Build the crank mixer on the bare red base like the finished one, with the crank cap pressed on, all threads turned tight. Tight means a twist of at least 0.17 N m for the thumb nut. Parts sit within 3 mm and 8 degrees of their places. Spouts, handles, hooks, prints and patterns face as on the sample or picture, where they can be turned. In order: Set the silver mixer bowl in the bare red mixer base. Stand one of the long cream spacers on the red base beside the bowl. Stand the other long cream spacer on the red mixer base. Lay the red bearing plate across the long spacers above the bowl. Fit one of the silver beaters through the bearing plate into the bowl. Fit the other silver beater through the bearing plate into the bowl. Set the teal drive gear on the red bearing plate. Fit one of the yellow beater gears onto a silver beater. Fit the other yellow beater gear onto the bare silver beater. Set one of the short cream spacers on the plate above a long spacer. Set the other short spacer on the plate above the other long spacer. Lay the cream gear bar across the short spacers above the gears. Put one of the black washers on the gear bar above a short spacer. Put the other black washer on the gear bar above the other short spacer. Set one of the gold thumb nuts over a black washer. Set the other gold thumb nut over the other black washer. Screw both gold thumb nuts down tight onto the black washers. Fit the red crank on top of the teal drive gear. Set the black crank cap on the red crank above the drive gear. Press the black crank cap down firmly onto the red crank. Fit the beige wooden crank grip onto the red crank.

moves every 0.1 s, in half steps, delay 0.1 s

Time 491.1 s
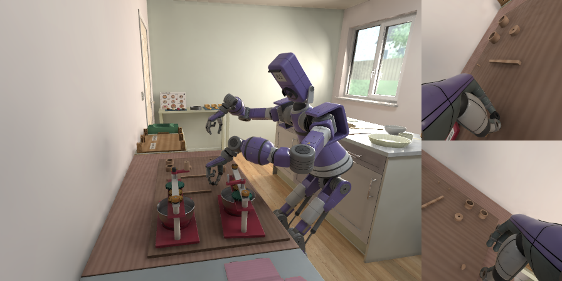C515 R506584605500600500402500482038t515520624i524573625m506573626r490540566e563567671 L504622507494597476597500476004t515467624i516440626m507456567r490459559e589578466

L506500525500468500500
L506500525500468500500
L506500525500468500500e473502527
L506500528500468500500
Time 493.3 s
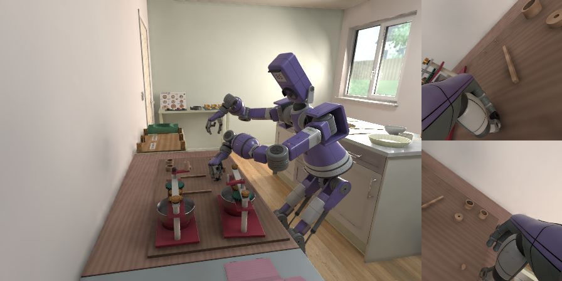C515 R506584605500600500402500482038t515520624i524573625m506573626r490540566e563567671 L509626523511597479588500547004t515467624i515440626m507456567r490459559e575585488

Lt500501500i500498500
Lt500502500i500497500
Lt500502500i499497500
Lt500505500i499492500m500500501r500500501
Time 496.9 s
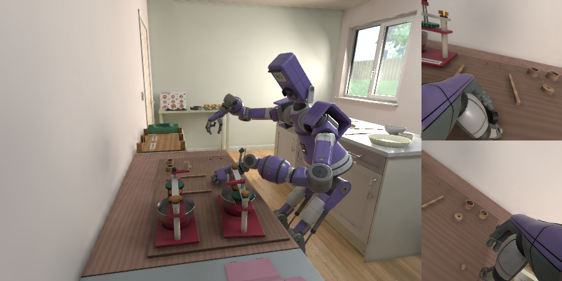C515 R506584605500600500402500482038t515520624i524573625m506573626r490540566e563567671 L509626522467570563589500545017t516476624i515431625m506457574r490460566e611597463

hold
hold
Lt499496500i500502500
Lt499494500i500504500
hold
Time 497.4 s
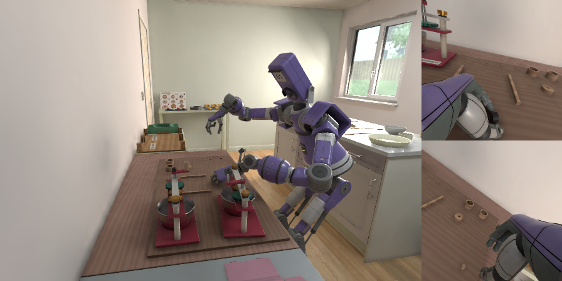C515 R506584605500600500402500482038t515520624i524573625m506573626r490540566e563567671 L508626522468570563589500545015t516475625i515433625m506457574r490460566e610597463

Lt499494500i500505500
Lt499494500i500505500
Li500506500
Lt498494499i500507499
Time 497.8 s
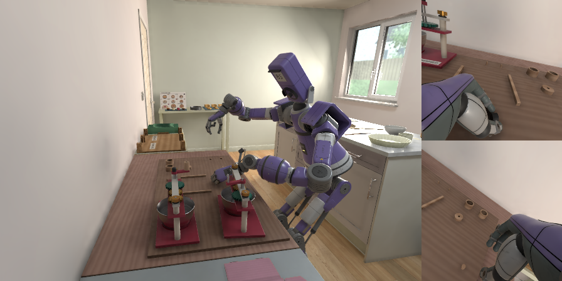C515 R506584605500600500402500482038t515520624i524573625m506573626r490540566e563567671 L508626522468570563589501545008t516469625i515436626m506457574r490460566e610597463

Lt499494499i501508499
Lt499494500i501507500
Lt499496499i500504499
Lt499491497i501508497m500500498r500500498
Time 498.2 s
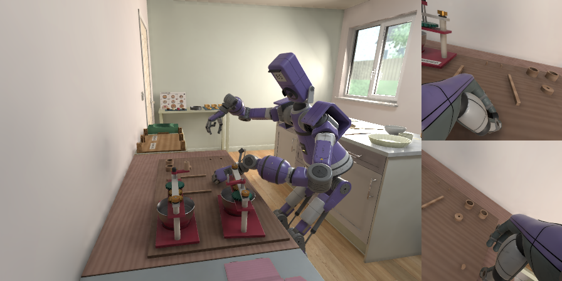C515 R506584605500600500402500482038t515520624i524573625m506573626r490540566e563567671 L508626522468570563589500545004t516467625i516440627m506457574r490460566e610597463

Lt500486495i502513495m500500497r500500497
Lt500486495m500500497
Lt500485495i502513495m500500497r500500497
Lm500500497r500500497
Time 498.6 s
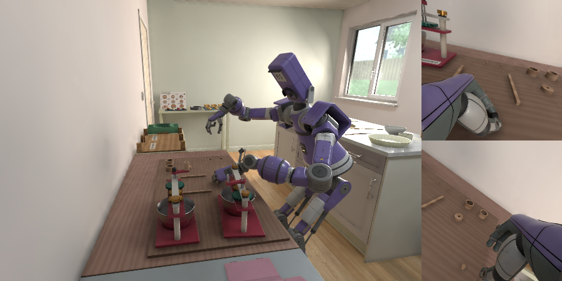C515 R506584605500600500402500482038t515520624i524573625m506573626r490540566e563567671 L508626522468570563589500545003t517466625i516441626m506457571r490460563e610597463

hold
Lm500500497r500499497
L500502500
L500496500m500500497r500499497
L500488500
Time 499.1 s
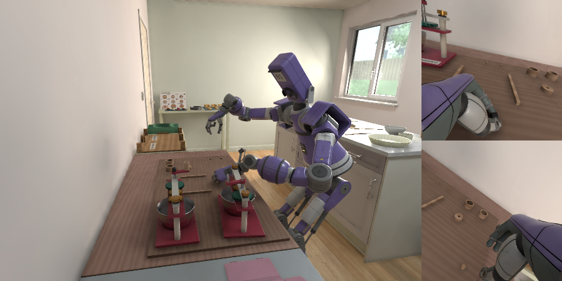C515 R506584605500600500402500482038t515520624i524573625m506573626r490540566e563567671 L508626522468571563589500545003t516466625i516441625m506456567r490459558e610597463

L500482500t500490497i501510497m500500497r500499498e496486494
L500482500t501493498i501506498m500499498
L500488500m500499499r500499500
Li501507498m500500501r500500502
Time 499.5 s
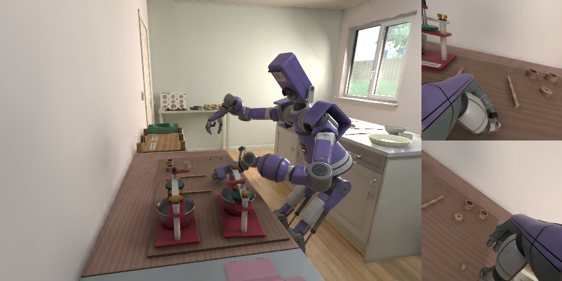C515 R506584605500600500402500482038t515520624i524573625m506573626r490540566e563567671 L508623522468571563589500545004t516466625i516440626m506456564r490458556e610595462

hold
hold
L500478500
L500452500
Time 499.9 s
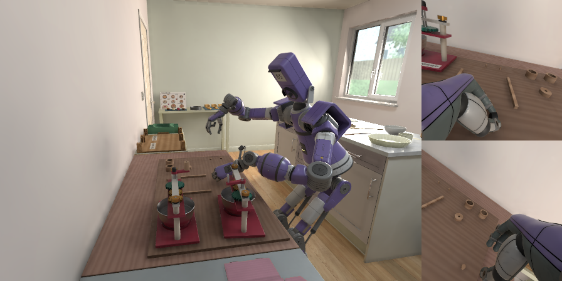C515 R506584605500600500402500482038t515520624i524573625m506573626r490540566e563567671 L508623522468571563589500545004t516466624i516440626m506456565r490458558e610595462

L498426499
L499410497
L502406492
L504406487497502501500e488454483
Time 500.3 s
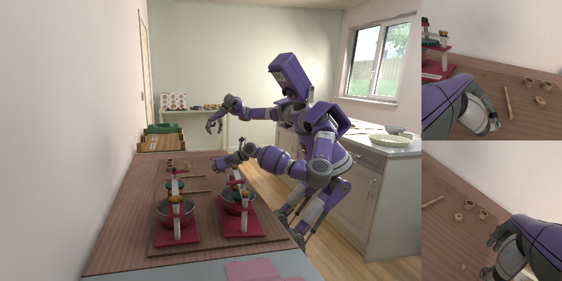C515 R506584605500600500402500482038t515520624i524573625m506573626r490540566e563567671 L508607522468571563589500545004t516466624i516440626m506456565r490458558e607588460

L506420474491506500500t501492498i501508498m500500501e494450479
L509438464482510500500
L509454455473512500500t501493498
L511464450466516501500
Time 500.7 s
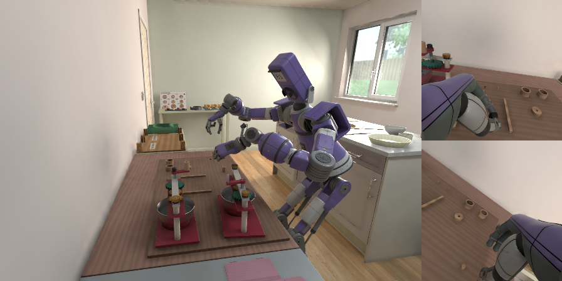C515 R506584605500600500402500482038t515520624i524573625m506573626r490540566e563567671 L510592516470576558591504541003t516466625i515440626m506456566r490458558e606579456

L514474444463518502500
L514478440462518501500
L516480436462516501500
L517482435462516501500
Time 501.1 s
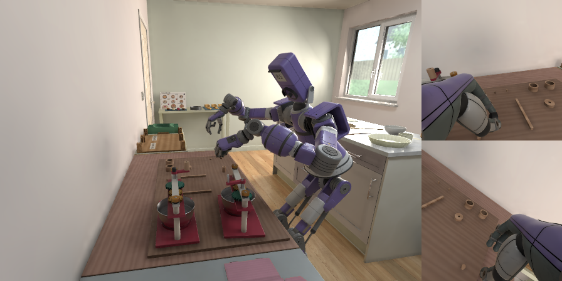C515 R506584605500600499402500482038t515520624i524573625m506573626r490540566e563567671 L513587503476589539595514527004t516466625i516440626m506456566r490458558e610572452

L516482436463518502500
L516482436463518502500
L516482436463516502500
L516484436463516502500
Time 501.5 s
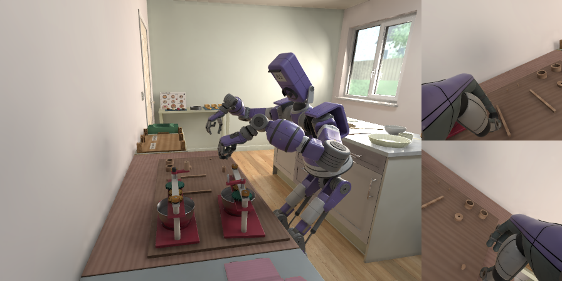C515 R506584605500600499402500482038t515520624i524573625m506573626r490540566e563567671 L516584491478595520597520513004t516466625i516440626m506456566r490458558e614568450

L516484436463516502500
L516486436462516499500e528476489
L516484436462516499500
L517484437463518502500
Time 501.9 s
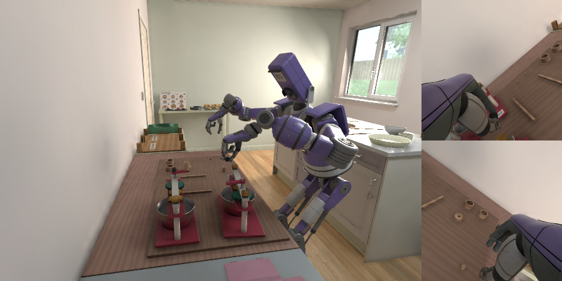C515 R506584605500600499402500482038t515520624i524573625m506573626r490540566e563567671 L520580475478597494597522494004t516466625i516440626m506456566r490458558e620563448

L518486435463518502500
L518486435462516501500
L517484435462516501500
L517486435462518501500
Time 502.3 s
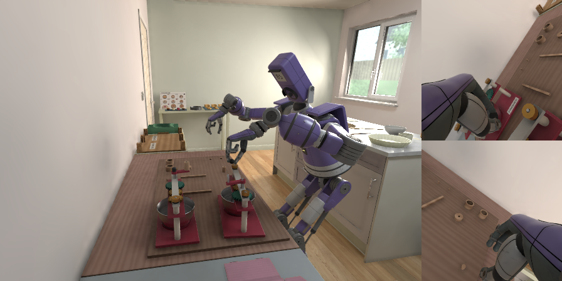C515 R506584605500600499402500482038t515520624i524573625m506573626r490540566e563567671 L523577461475592472595519477004t516466625i516440626m506456566r490458558e626560446

L518486435463518502500
L517488437463516502500
L518488435463516502500
L518490435464516500500
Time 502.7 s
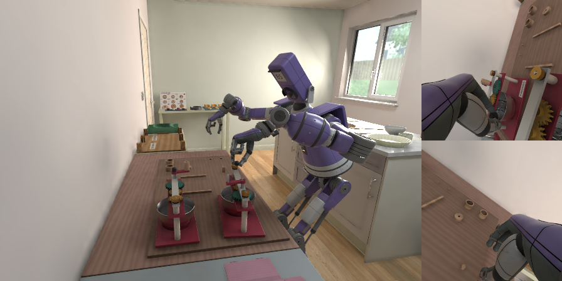C515 R506584605500600499402500482038t515520624i524573625m506573626r490540566e563567671 L527574447469582452591512461004t516466625i516440626m506456566r490458558e633558446

L517502444466514501500
L512516457472512502500
L507536472484508501500
L503542488
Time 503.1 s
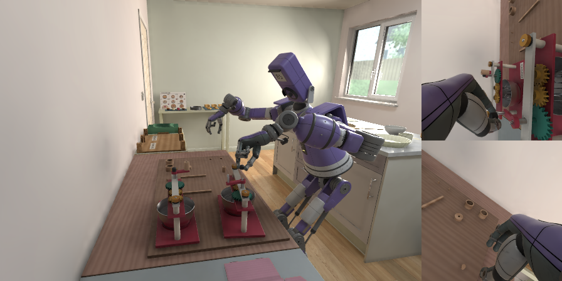C515 R506584605500600499402500482038t515520624i524573625m506573626r490540566e563567671 L530575436463570439587503451004t516466625i516440626m506456566r490458558e640557445

L502534496
hold
hold
hold
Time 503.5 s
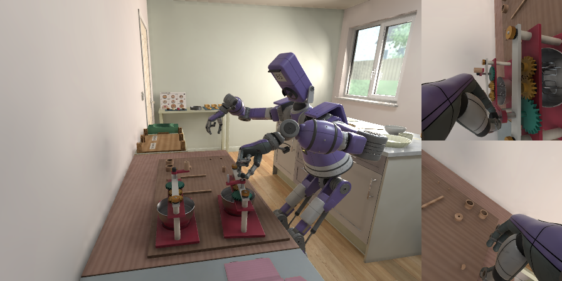C515 R506584605500600500402500482038t515520624i524573625m506573626r490540566e563567671 L530580435463569438587503450004t516466625i516440626m506456566r490458558e641557445

L498500499501500498500
L496502498502500496500
L497502496504500497500
L499502497
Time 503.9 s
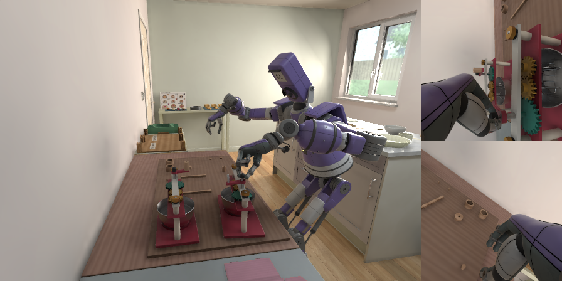C515 R506584605500600500402500482038t515520624i524573625m506573626r490540566e563567671 L530580435464570439587502450004t516466625i516440626m506456566r490458558e640557445

L501502498503500499500
hold
hold
hold
